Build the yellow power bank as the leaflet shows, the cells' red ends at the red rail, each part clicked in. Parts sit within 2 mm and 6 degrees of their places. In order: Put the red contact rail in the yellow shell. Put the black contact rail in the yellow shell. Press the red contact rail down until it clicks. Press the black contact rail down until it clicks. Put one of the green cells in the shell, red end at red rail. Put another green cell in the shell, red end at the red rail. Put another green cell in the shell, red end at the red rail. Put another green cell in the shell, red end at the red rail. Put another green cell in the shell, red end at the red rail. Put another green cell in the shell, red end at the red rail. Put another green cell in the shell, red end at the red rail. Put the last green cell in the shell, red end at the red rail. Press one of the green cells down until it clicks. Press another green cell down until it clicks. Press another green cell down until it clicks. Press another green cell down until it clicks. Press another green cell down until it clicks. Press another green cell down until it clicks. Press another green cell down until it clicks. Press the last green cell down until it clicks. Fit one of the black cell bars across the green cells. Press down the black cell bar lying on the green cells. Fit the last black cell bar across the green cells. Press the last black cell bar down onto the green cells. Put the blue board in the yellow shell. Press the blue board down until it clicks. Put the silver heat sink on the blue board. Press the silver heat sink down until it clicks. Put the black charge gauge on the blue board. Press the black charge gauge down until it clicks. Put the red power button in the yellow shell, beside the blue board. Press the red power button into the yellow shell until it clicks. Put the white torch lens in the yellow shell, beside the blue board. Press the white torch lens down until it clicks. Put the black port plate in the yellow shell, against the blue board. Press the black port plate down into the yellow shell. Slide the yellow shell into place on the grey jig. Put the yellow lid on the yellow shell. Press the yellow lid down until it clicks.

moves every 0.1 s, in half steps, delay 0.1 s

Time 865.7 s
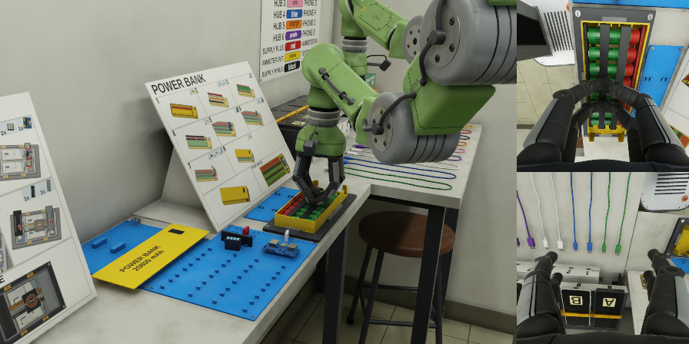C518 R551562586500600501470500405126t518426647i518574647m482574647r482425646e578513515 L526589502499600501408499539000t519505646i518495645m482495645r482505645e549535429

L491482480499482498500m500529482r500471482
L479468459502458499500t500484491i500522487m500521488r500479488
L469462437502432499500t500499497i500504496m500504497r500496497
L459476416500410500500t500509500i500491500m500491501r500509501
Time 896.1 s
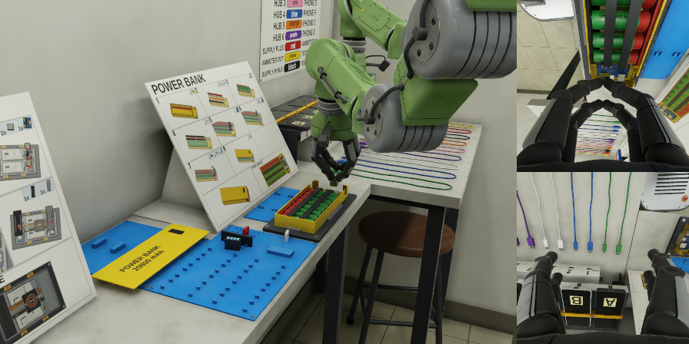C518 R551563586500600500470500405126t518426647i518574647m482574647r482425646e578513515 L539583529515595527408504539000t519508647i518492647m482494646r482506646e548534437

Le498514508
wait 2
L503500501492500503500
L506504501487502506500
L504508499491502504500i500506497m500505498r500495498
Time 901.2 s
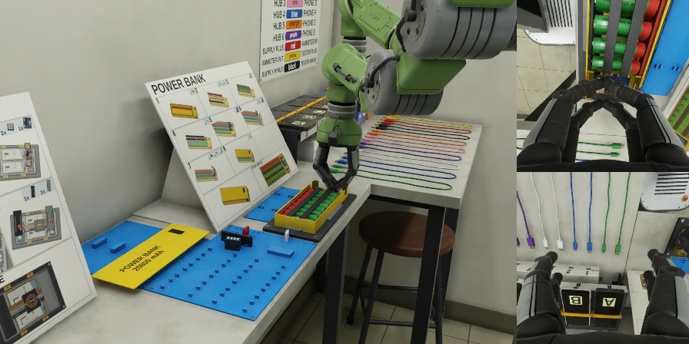C518 R551562586500600501470501405126t518426647i518574647m482574647r482425646e578513515 L539591530499600502405499531000t519505645i518495645m482494647r482506647e550524453

L500502490
L497480485
L481460469503498498500
L460448450i500509496r500489495
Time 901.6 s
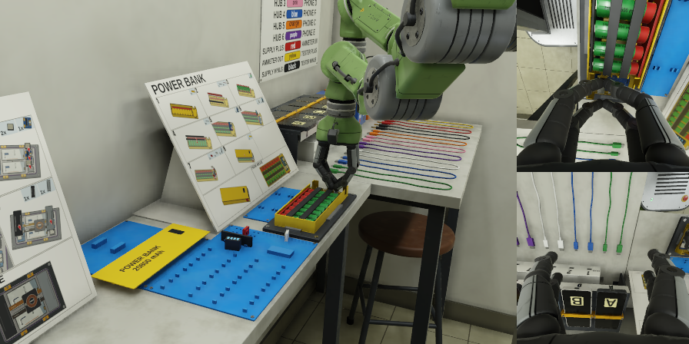C518 R551563587500600500470500405126t518426647i518574647m482574647r482425646e578513515 L538588529500600502405500532000t519506646i518494646m482495647r482506647e550525451

L440462420504496499500t500498498i500504497m500505496r500494496
L424478404504496499500t500506500i500495500m500495499r500505499
L413490395502496499500t500512500i500488500m500488499r500512499
L410496394502496499500m500488500r500512500
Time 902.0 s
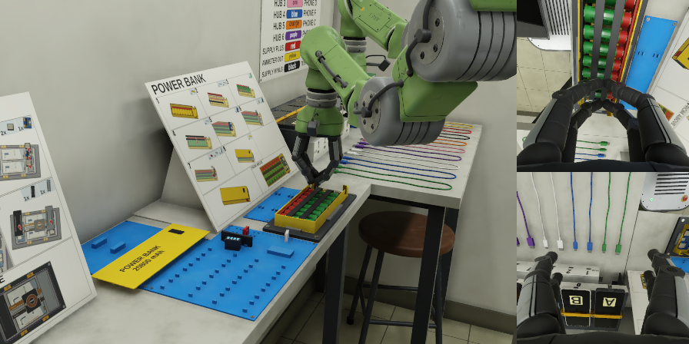C518 R551562586500600500470500405126t518426647i518574647m482574647r482425646e578513515 L524581512501600506404499529001t519509646i518492646m482492646r482508646e547531438

L413504395502496499500i500492501
L415508394502496499500
L417510397502496499500i500498500
L418510399502496499500
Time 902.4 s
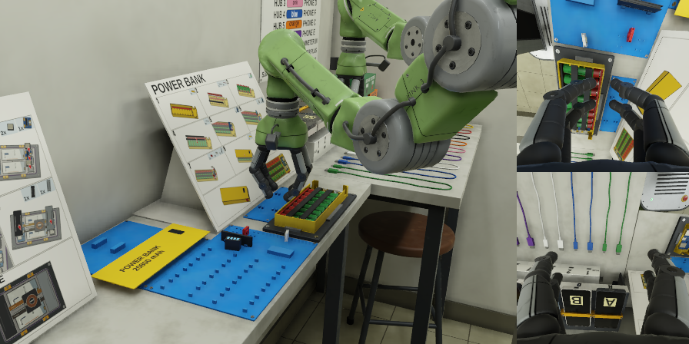C518 R551563587500600500470500405126t518426647i518574647m482574647r482425646e578513515 L508582493502600508404500527019t519518646i518483647m482482646r482518646e544536422

L426510407501496502500
L438510424501496502500
L459508448
L477504470500498500500
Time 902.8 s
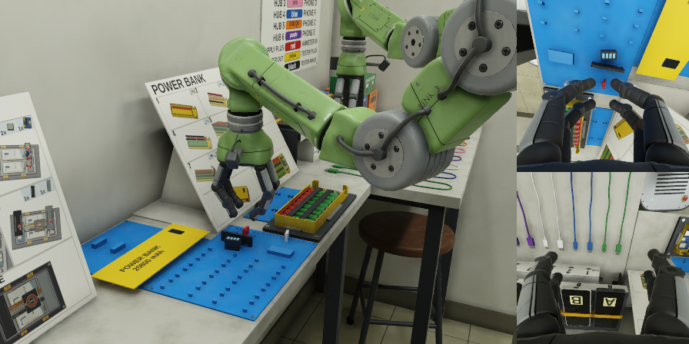C518 R551563586500600500470500405126t518426647i518574647m482574647r482425646e578513515 L492584474503599510403500524021t519518646i518482646m482481646r482519646e543538413

L490500485
hold
hold
hold
hold
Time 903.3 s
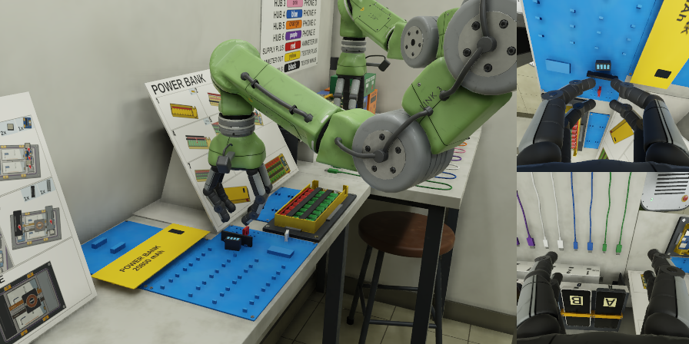C518 R551563586500600500470500405126t518426647i518574647m482574647r482425646e578513515 L489584470503599510403500523021t519518646i518482646m482481646r482519646e543538412

L499506491
L499512484498498501500
L499520481498496501500
L498526482500496500500
L499524488
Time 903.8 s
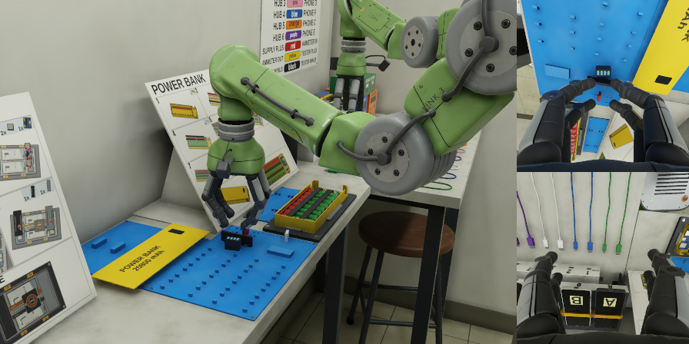C518 R551563586500600500470500405126t518426647i518574647m482574647r482425646e578513515 L489587468502600509402500522021t519518646i518481646m482481646r482519646e544538411

L499514496
L501506497501500502500
hold
hold
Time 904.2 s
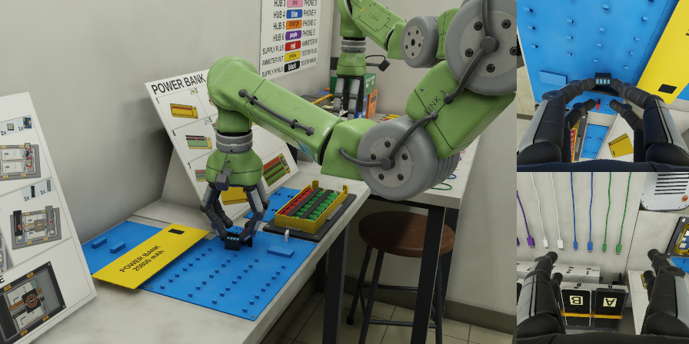C518 R551563586500600500470500405126t518426647i518574647m482574647r482425646e578513515 L488591467502599510402500521021t519518646i518481646m482481646r482519646e544539410

Lt500498500i500502500m500502500r500498500
Lt500495500i500504500m500505500r500496500
Li500505500
Lt500501500i500499500m500505500r500496500
Lm500505500r500496500
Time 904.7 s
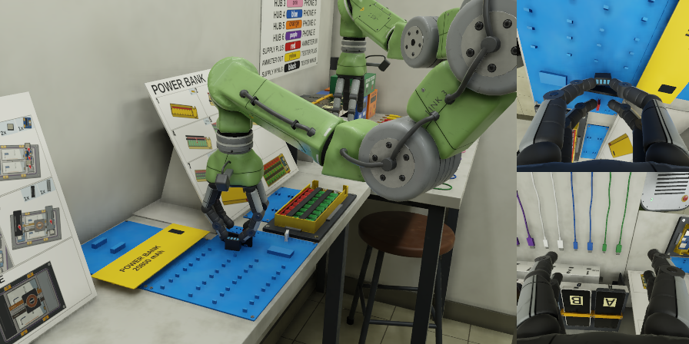C518 R551563586500600500470500405126t518426647i518574647m482574647r482425646e578513515 L488591467502599510402500521017t519516647i518483647m482485646r482516646e544539410

Lm500505500r500496500
Lm500505500r500496500
Lm500505500r500496500
Lm500505500r500496500
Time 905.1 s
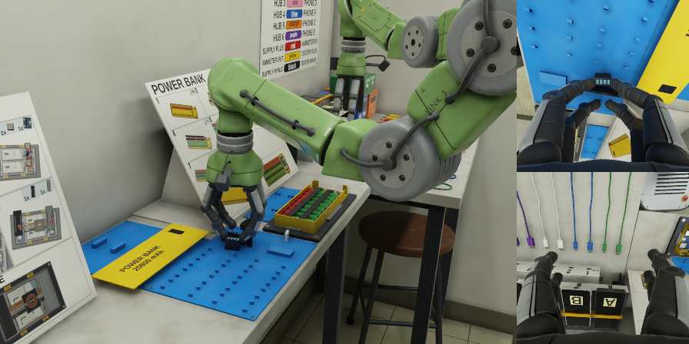C518 R551563586500600500470500405126t518426647i518574647m482574647r482425646e578513515 L488591467502599510402500521020t519518647i518482647m482490647r482511646e544539410

Lm500504500r500496500
Lr500495500
Lt500498499i500503499m500503498r500497499
Lt500494498i500508497m500508496r500493496
Li500509497m500509496r500493496
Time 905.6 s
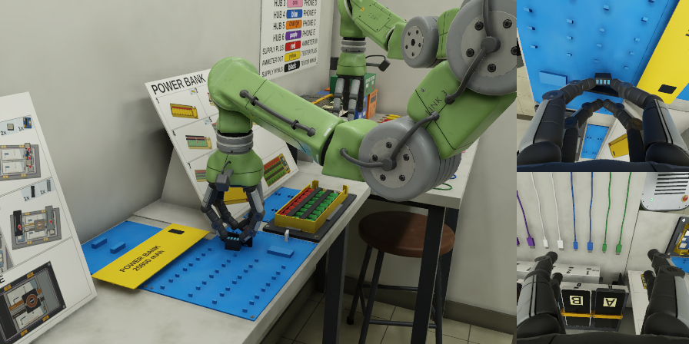C518 R551563586500600500470500405126t518426647i518574647m482574647r482425646e578513515 L488591467502599510402500521020t519518647i518482647m482494647r482507647e544539410

hold
Lt500497499i500506498m500510495r500491496
Lt500496499i500507498m500511495r500490496
Lt500495498i500508497m500512494r500489495
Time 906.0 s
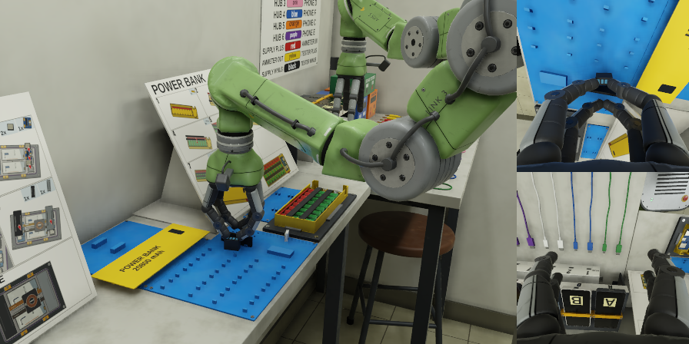C518 R551563586500600500470500405126t518426647i518574647m482574647r482425646e578513515 L488591467502599510402500521011t519513645i518486645m482495646r482507646e544539410

Lt500494498i500510497m500513494r500488494
L502500499
L502494499
L502488499
L505472504i500509496
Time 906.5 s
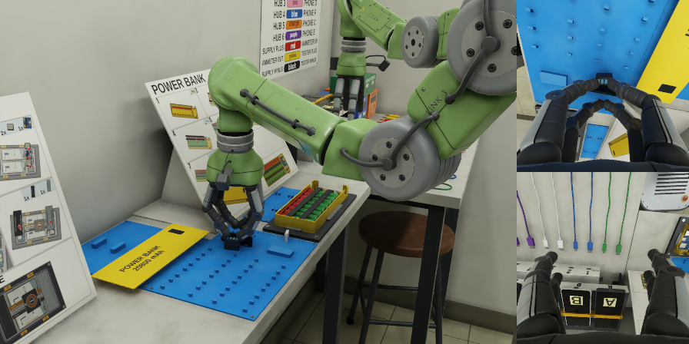C518 R551563586500600500470500405126t518426647i518574647m482574647r482425646e578513515 L488590467502599510402500521010t519513645i518487645m482496646r482507646e544539410

L511458512
L525454533500504500500
L541462557500506500500
L558476584500508500500
